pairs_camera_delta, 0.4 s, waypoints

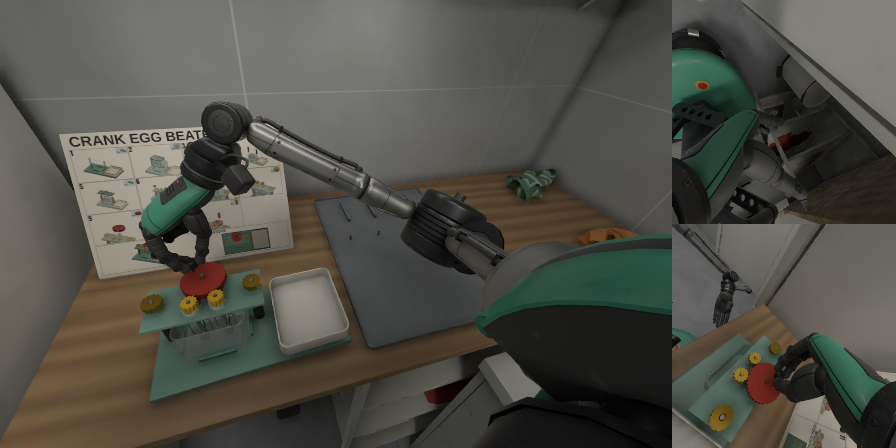R -229 56 424, -4 76 64, -87 29 -40, 6, tips 16 35 124, 24 57 125, 5 54 125, -10 42 56, -22 41 51. L -355 504 400, 56 -64 52, -1 -64 -77, 96, tips 15 12 123, 21 -106 124, 4 -106 125, -13 -107 122, -28 -104 102. Base. Head -34 36. Camera 1352, 5 -77 -64

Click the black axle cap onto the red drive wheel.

R: position x=-1 y=+6 z=+4 rotation rx=+0.0 ry=-0.2 rz=+0.3 grip=-6 thumb thumb_x=+0 thumb_y=+17 thumb_z=-6 index index_x=-2 index_y=-9 index_z=-4 middle middle_x=+1 middle_y=-9 middle_z=-5 ring ring_x=+0 ring_y=+0 ring_z=+0 little little_x=+1 little_y=+0 little_z=+0 | L: position x=+0 y=+0 z=+0 | base forward=+0 left=+0 turn_left=+0.0
